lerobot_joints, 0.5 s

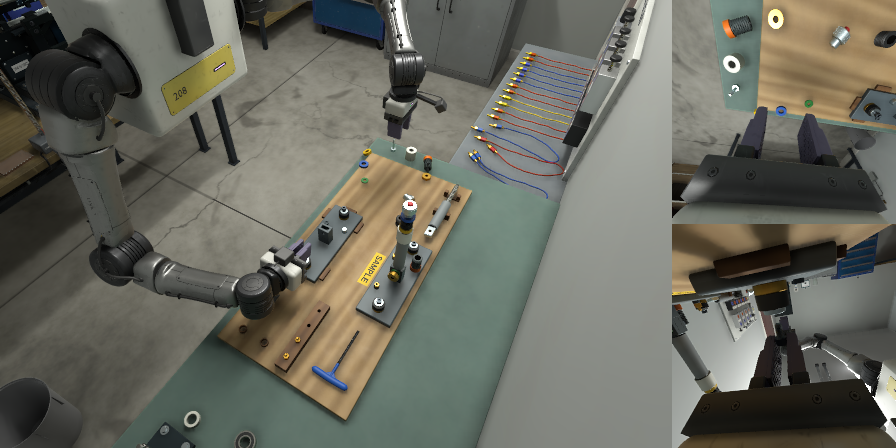R joints 0 18 -12 99 94 -76 98, 392 -99 95, 2 98 -20, -100 2 0, 11. L joints 81 65 -102 116 77 -74 53, 432 327 183, 0 0 -100, -1 -100 0, 40. Torso joints 471. Base. Camera 754 -534 865, -33 54 -77, 86 51 -1
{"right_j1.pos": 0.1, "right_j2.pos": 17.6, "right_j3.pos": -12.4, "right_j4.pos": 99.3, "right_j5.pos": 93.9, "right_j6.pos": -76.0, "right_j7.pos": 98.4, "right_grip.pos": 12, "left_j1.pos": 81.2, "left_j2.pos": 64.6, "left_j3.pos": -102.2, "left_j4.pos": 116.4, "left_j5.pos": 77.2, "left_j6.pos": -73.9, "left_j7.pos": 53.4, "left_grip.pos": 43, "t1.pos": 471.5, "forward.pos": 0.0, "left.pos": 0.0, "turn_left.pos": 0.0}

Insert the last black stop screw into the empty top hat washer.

{"right_j1.pos": 0.1, "right_j2.pos": 17.5, "right_j3.pos": -12.5, "right_j4.pos": 98.2, "right_j5.pos": 93.9, "right_j6.pos": -76.0, "right_j7.pos": 97.4, "right_grip.pos": 0, "left_j1.pos": 81.2, "left_j2.pos": 64.6, "left_j3.pos": -102.2, "left_j4.pos": 116.4, "left_j5.pos": 77.2, "left_j6.pos": -73.9, "left_j7.pos": 53.4, "left_grip.pos": 43, "t1.pos": 471.5, "forward.pos": 0.0, "left.pos": 0.2, "turn_left.pos": 0.0}
